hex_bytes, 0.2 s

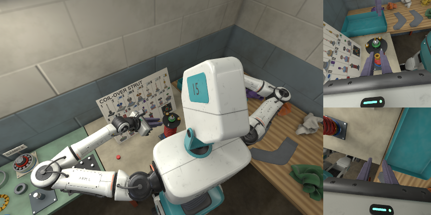R 335 828 676, 1 100 0, 70 0 71, 36. L 1 778 490, 64 62 45, 58 0 -82, 19. Base. Camera 1856, 2 80 61, 100 -2 0

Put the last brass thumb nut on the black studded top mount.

800800800800800800B8E80C8A98CA7C77F0831EF0800800800
